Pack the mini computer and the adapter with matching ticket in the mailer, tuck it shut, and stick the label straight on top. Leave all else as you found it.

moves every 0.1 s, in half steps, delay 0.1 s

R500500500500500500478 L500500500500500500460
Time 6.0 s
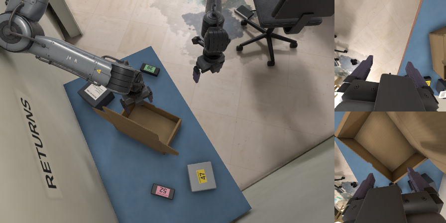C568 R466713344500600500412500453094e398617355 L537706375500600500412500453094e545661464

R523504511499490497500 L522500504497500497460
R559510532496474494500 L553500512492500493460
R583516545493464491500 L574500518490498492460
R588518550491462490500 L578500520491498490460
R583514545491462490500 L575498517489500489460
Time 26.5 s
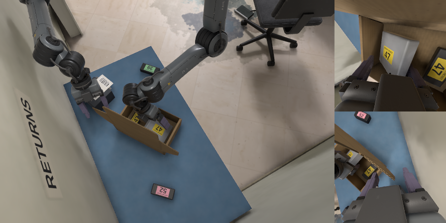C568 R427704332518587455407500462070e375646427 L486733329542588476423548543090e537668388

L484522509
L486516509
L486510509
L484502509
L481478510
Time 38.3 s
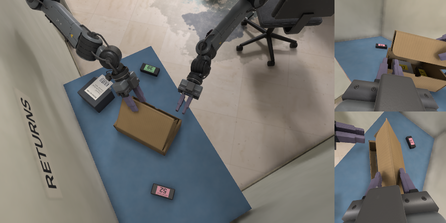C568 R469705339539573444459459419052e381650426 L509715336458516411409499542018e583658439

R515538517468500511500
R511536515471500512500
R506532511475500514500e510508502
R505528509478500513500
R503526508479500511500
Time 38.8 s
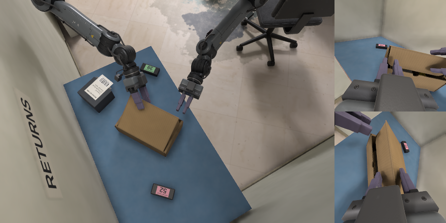C568 R472714343531559426465434433052e382654431 L509715336458516411409499542018e583658439

R502520505484500507500
R501510503492500503500
hold
hold
hold
R505498509515502495500
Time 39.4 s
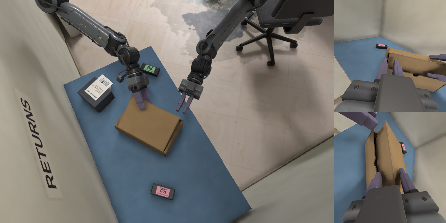C568 R472718344529553420468427440052e385656431 L509714336458516411409499542018e583658439

R509498514528504489500 L497502507501500503507
R511498515529504486500 L480510540511500515500
R511500517529504486500 L464520576523502528500
R510502519529502486500 L456526596527504534500
R509508516527500487497 L454526596527504536500
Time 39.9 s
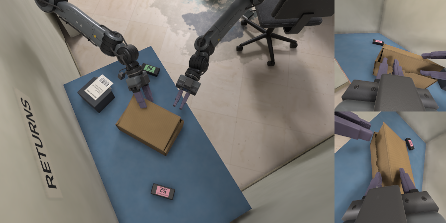C568 R474717347532566432460444427052e384657433 L505717345456518412411484542018e582657444

R505522510516500491500 L454522585525502534500
R503522508 L472512549516500519500
R500510504 L492502514
L501500498
R500500500 L497500501502500501500
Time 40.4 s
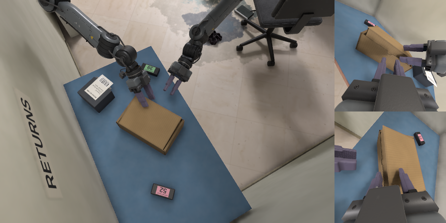C568 R476720350536572441456457421049e386658435 L496721362450523416418458538025e579656453

R504510506505504498500 L477506525510500513500
R511524511509506495500 L449514553519502527500
R510530513508504497500 L435518567526502532500
R505526509 L432516568528502532500
R503522503 L429516560527502534500
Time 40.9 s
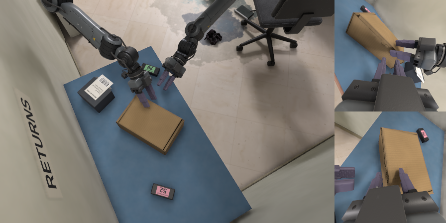C568 R477724351536574443453461421049e388660435 L487723371445525420426440532025e575657457

R501520503501500498500 L426514553527502534500
R501514503 L421510542526502532500
R501512503 L417508532524502531500
R502482501504500500500 L412506521524502533500
R502442494508500497465 L408504515524500533500
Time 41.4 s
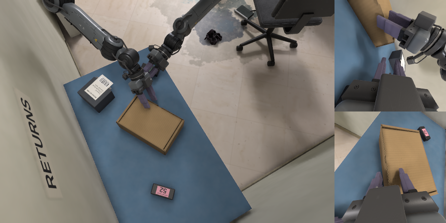C568 R477726351536573442452461421049e389660436 L465727384436525427450414514025e563660462

R497418469512500492500 L405502512522500532500
R488422444517500489500e509478456 L403500507522502532500
R485426430520500486500e517470440 L406502504522502530500
R487430430522500487500 L410502505522502530500
R491456458516498491500 L440502506515502521500
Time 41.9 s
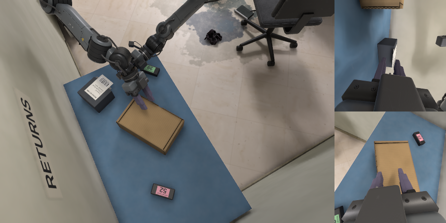C568 R476708341542577451450475417037e390656428 L439728387429519433480402494025e544666460

R497484486 L478500502506502507500
hold
hold
hold
L500500500
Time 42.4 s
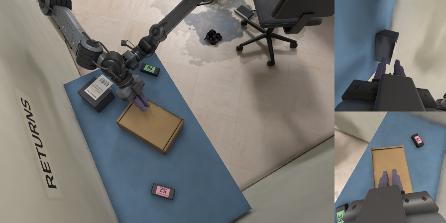C568 R474702336545578457450483415014e392652422 L431728388426517435489402487025e538668459

hold
hold
hold
L488500487500502500500
L477500476
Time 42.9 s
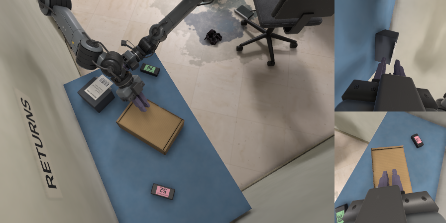C568 R474702335545578457450483415014e392652422 L431728388426517435488402487025e538668459

L474498473502502501500
L480500479502502501500
L485502483
L487500484
L489498489
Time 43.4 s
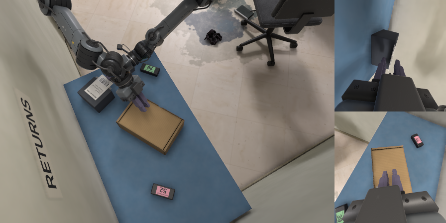C568 R474702335545578457450483415014e392652422 L425728382425517436489402487025e534670454

hold
hold
L502502501500500500475
hold
hold
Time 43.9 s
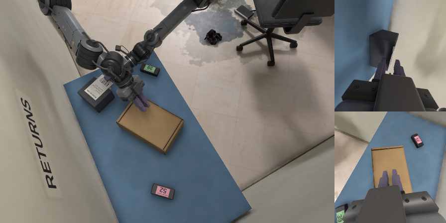C568 R474702335545578457450483415014e392652422 L424728381425517436489402487025e533670453

hold
hold
hold
L501500503e508502497
L507494509
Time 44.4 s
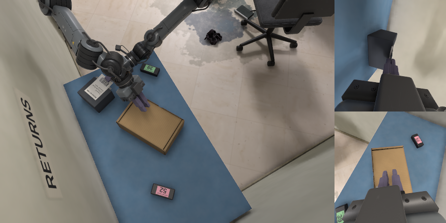C568 R474702335545578457450483415014e392652422 L424727381425516436490401488000e533670453

L516476519
L527460530
L530454527
L538458502500498500500
L552468477497496501500
